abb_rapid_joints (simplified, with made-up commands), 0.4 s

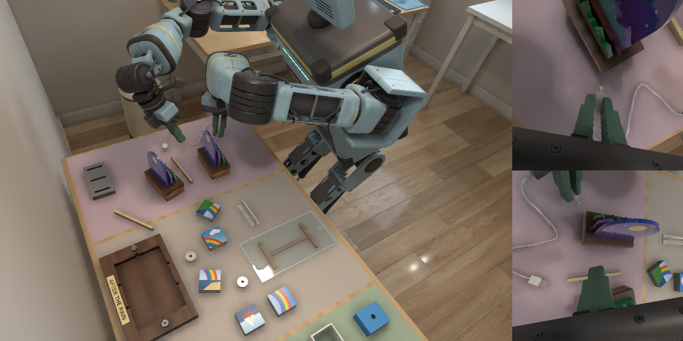R joints 126 1 -107 57 -46 88 22, 515 35 109, -42 19 -89, -39 84 37, 0. L joints 132 0 -109 107 -85 80 -20, 383 -23 47, 13 18 -98, 83 -55 1, 11. Torso joints 403. Base. Camera 638 787 813, -30 -60 -74, -93 36 9
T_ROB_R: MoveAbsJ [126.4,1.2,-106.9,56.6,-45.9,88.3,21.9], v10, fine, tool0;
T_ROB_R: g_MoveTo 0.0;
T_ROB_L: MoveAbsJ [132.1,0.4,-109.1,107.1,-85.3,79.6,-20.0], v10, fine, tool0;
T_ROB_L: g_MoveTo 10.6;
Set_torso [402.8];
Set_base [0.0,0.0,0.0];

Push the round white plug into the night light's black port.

T_ROB_R: MoveAbsJ [120.3,4.4,-106.9,61.6,-43.7,77.6,32.1], v150, fine, tool0;
T_ROB_L: MoveAbsJ [133.1,4.6,-110.0,116.8,-91.4,76.9,-34.5], v100, fine, tool0;
T_ROB_L: g_MoveTo 0.0;
Set_base [0.1,0.1,0.0];
